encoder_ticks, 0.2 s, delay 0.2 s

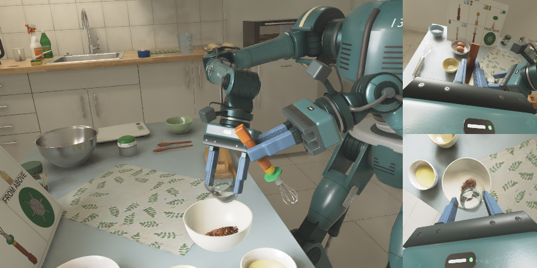R joints 78 23 -84 90 63 -75 -134, 552 -31 113, 37 15 -92, 39 -92 0, 58. L joints 38 27 -30 114 32 -62 16, 578 92 235, 80 -46 -39, -50 -86 0, 16. Torso joints 332. Base. Camera 918 473 450, -50 -79 -34, -83 55 -5
2940,2307,1093,3074,2760,1198,523,58,2480,2357,1703,3342,2417,1339,2233,16,332,0,0,2048

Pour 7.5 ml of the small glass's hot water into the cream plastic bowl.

2954,2260,1100,2982,2847,1133,461,48,2480,2358,1703,3342,2417,1339,2233,0,332,0,0,2048
